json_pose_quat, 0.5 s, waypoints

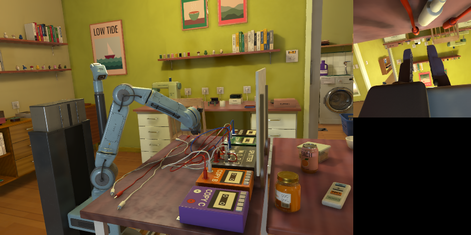R 441 344 47, -6 82 -57, -100 -7 0, 23. Base. Camera 853 -972 392, -37 91 -19, 93 36 -7
{"arm": {"position": [0.441, 0.344, 0.047], "rotation": [0.314, -0.650, 0.603, 0.339], "gripper": 0.023}, "base": [0.000, 0.000, 0.000]}

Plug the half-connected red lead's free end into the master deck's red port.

{"arm": {"position": [0.437, 0.372, 0.016], "rotation": [0.311, -0.654, 0.599, 0.342], "gripper": 0.017}}
